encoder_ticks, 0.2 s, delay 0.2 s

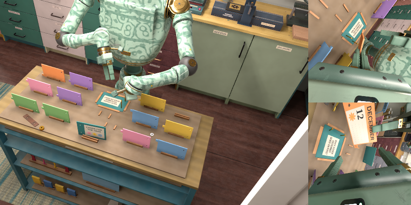R joints 35 24 -63 132 52 -104 -21, 362 0 215, 49 42 -76, 57 50 65, 110. L joints 60 29 -63 80 142 -120 34, 406 106 200, -50 -41 -76, -63 -42 65, 3. Torso joints 455. Base. Camera 1346 463 1166, -68 -15 -72, -31 95 10
2446,2323,1334,3549,2645,860,1810,110,2728,2380,1330,2961,3666,678,2430,3,455,0,0,2048

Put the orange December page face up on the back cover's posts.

2453,2319,1320,3487,2625,957,1720,110,2740,2249,1337,2764,3690,717,2437,0,455,0,0,2048
